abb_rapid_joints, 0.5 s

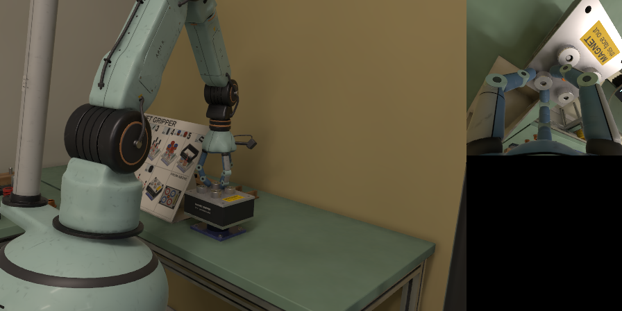R joints -17 19 117 -4 37 -170, 392 126 125, 0 0 -100, -99 -17 0, 31, tips 0 -23 146, 21 6 146, -21 13 146. Torso joints 268. Base. Camera -478 -728 472, 72 66 -22, 68 -73 5
MoveAbsJ [-17.1,18.6,116.9,-3.9,36.7,-169.6], vmax, fine, tool0;
g_MoveTo 31.2;
Set_thumb [0.0,-23.4,146.2];
Set_index [21.4,6.1,146.4];
Set_middle [-21.4,13.0,146.4];
Set_torso [267.9];
Set_base [0.0,0.0,0.0];

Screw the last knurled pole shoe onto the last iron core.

MoveAbsJ [-17.0,18.7,116.9,-3.9,36.5,-167.5], vmax, fine, tool0;
g_MoveTo 10.4;
Set_thumb [0.0,-20.8,146.3];
Set_index [11.1,6.3,146.5];
Set_middle [-22.1,13.1,146.9];
Set_base [0.0,-0.1,0.0];
